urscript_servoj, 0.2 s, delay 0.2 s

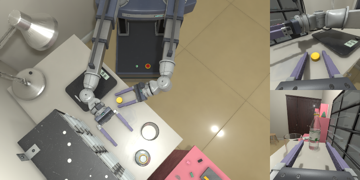R joints 10 100 142 87 -53 92, 857 -116 90, 73 68 -4, 68 -73 0, 80. L joints -10 101 80 67 -67 99, 680 -143 13, 24 -90 -36, -97 -25 0, 50. Torso joints 560. Camera 903 -61 974, -28 0 -96, 0 100 0
servoj([0.1692, 0.100, 0.142, 1.5258, -0.9197, 1.5982]) # right
rq_move(0) # right
servoj([-0.1701, 0.101, 0.080, 1.1705, -1.1734, 1.7332]) # left
rq_move(96) # left
set_torso([0.560])

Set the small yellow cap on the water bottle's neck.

servoj([-0.1708, 0.101, 0.080, 1.1627, -1.1742, 1.7370]) # left
rq_move(198) # left
